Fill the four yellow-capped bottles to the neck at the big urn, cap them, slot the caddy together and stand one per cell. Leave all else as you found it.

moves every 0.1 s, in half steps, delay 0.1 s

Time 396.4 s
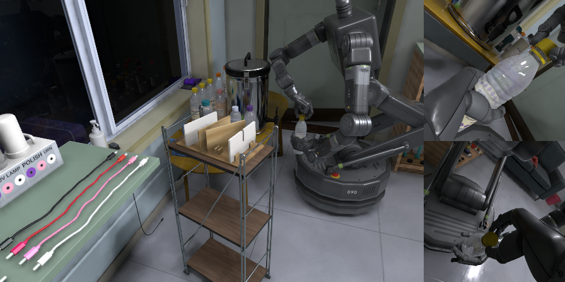C530 R613678613500600501589500454029t514525625i524569626m506568625r490543556l478542550e596623696 L616711622532504595595502467027t517478624i524428627m504445618r486444619l471407608e646650531

R501498502498624501500t501496499i500501500 L492498502500460500500
R502496499498624501500t500498500r500498507l501498506 L494498501499460498500
R503496501498622501500l500499503 L494498501500460500500
R502496499498622501500t500501500r500500503l501498503 L496498500500460500500
R500498500499624503500r500500502l501499503 L494498501500458500500
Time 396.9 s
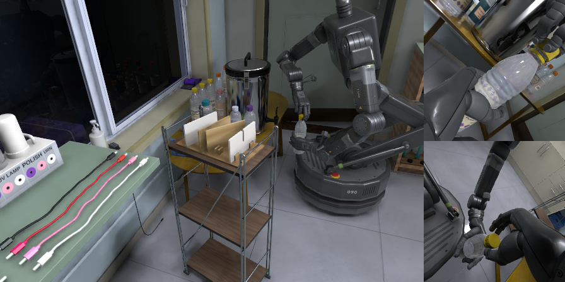C530 R613678613500600501518501402036t515521625i524572626m506572626r490541562l478540555e612633714 L613711622503504600600502497027t517478624i524427627m504445618r486444619l471407608e662651536

R500498500499624503500r500500502 L495498498500458500500
R500498500501622502500r500500502 L493498499500460500500
R498498501501610502500l500500501e599568418 L495500498500460500500
R498498501501594502500r500500501 L493500499500460500500
R498498501501558502500 L494500497500460500500
